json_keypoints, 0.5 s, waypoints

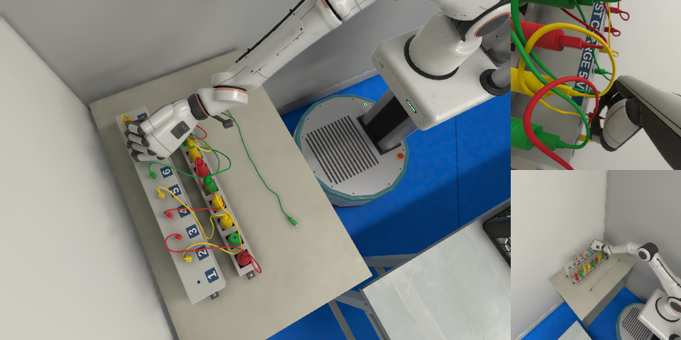R 947 -136 173, 67 -60 -45, 70 71 9, 0, tips 24 52 154, 26 79 157, 9 64 89, -14 62 79, -31 60 72. Base. Camera 849 273 891, -20 -25 -95, -89 45 7
{"arm": {"points": [867.0, -63.9, 226.6, 940.0, -142.6, 172.1, 954.0, -128.4, 174.0], "thumb": [24.1, 52.0, 154.3], "index": [25.8, 78.9, 157.3], "middle": [9.4, 64.5, 88.5], "ring": [-14.3, 61.6, 78.9], "little": [-31.4, 60.0, 71.6]}, "base": [0.0, 0.0, 0.000]}

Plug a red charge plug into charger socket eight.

{"arm": {"points": [866.7, -65.5, 215.7, 940.0, -144.4, 161.8, 954.3, -129.8, 163.8], "thumb": [27.6, 74.9, 142.1], "index": [30.9, 56.0, 142.9], "middle": [9.4, 64.5, 88.6], "ring": [-15.0, 61.1, 78.2], "little": [-30.7, 59.9, 71.9]}, "base": [0.0, -0.1, 0.000]}
